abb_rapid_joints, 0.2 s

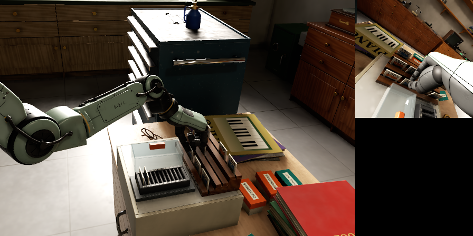R joints -42 25 69 -30 -63 48, 632 384 183, 9 0 -100, 100 0 9, 0, tips 19 46 149, 22 64 151, 8 53 89, -13 49 80. Torso joints 672. Base. Camera 416 -412 771, 17 84 -51, 98 -16 7
MoveAbsJ [-41.7,24.7,69.3,-30.2,-63.2,48.3], vmax, fine, tool0;
g_MoveTo 0.0;
Set_thumb [19.4,45.6,148.8];
Set_index [22.0,64.1,150.8];
Set_middle [8.3,52.8,89.3];
Set_ring [-13.4,48.7,79.7];
Set_torso [672.3];
Set_base [0.0,0.0,0.0];

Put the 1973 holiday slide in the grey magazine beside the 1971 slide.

MoveAbsJ [-41.7,24.5,72.3,-29.6,-65.6,46.7], vmax, fine, tool0;
Set_thumb [20.4,56.6,145.8];
Set_index [24.0,52.1,146.8];
Set_middle [8.3,51.8,85.5];
Set_ring [-13.3,48.7,75.9];
Set_base [-0.1,0.0,0.0];
